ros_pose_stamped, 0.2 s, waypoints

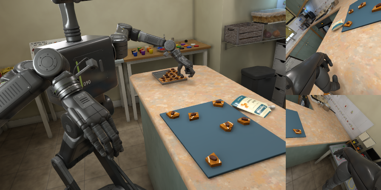R 399 -267 1133, 0 0 -100, 100 0 0, 96, tips 15 -12 123, 21 106 124, 4 106 125, -13 107 122, -28 104 102. L 184 604 963, 0 0 -100, -99 -10 0, 18, tips 17 -23 106, 17 -70 108, 6 -43 74, -10 -40 66, -22 -39 59. Base. Camera 781 -538 1458, -58 69 -42, 79 60 -10
right_pose: {position: {x: 0.3993, y: -0.2667, z: 1.1329}, orientation: {x: -0.707, y: -0.707, z: 0.000, w: 0.000}}
right_gripper: {position: 0.0960}
right_thumb: {thumb_x: 0.0149, thumb_y: -0.0120, thumb_z: 0.1231}
right_index: {index_x: 0.0211, index_y: 0.1056, index_z: 0.1242}
right_middle: {middle_x: 0.0039, middle_y: 0.1063, middle_z: 0.1253}
right_ring: {ring_x: -0.0125, ring_y: 0.1067, ring_z: 0.1216}
right_little: {little_x: -0.0282, little_y: 0.1044, little_z: 0.1022}
left_pose: {position: {x: 0.1837, y: 0.6039, z: 0.9627}, orientation: {x: -0.742, y: 0.671, z: 0.002, w: 0.000}}
left_gripper: {position: 0.0183}
left_thumb: {thumb_x: 0.0171, thumb_y: -0.0235, thumb_z: 0.1064}
left_index: {index_x: 0.0170, index_y: -0.0702, index_z: 0.1078}
left_middle: {middle_x: 0.0062, middle_y: -0.0434, middle_z: 0.0740}
left_ring: {ring_x: -0.0102, ring_y: -0.0404, ring_z: 0.0656}
left_little: {little_x: -0.0218, little_y: -0.0395, little_z: 0.0593}
base: {forward: 0.0000, left: 0.0000, turn_left: 0.000}

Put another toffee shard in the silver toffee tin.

right_pose: {position: {x: 0.3995, y: -0.2667, z: 1.1329}, orientation: {x: -0.707, y: -0.707, z: 0.000, w: 0.000}}
left_pose: {position: {x: 0.2149, y: 0.5822, z: 0.9628}, orientation: {x: -0.776, y: 0.631, z: -0.003, w: 0.001}}
left_gripper: {position: 0.0182}
left_thumb: {thumb_x: 0.0168, thumb_y: -0.0231, thumb_z: 0.1066}
left_middle: {middle_x: 0.0062, middle_y: -0.0432, middle_z: 0.0738}
left_ring: {ring_x: -0.0103, ring_y: -0.0404, ring_z: 0.0657}
left_little: {little_x: -0.0217, little_y: -0.0396, little_z: 0.0593}
base: {forward: -0.0001, left: 0.0000, turn_left: 0.000}
